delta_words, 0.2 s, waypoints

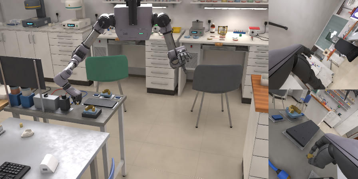R -451 924 1872, 1 100 0, 98 -1 -18, 4, tips 14 32 125, 21 58 126, 5 44 66, -11 40 58, -27 38 54. L 293 581 1630, 14 57 -81, 28 76 59, 96, tips 15 12 123, 26 -105 124, 5 -106 125, -16 -106 122, -40 -102 103. Base. Camera 958, -1 40 91, 100 3 0

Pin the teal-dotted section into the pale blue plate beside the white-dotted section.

R left 1 up 30 tipaway 0 close 4t502510497i499492497m500500498r500501499l500501499 L right 0i500500500m500500500
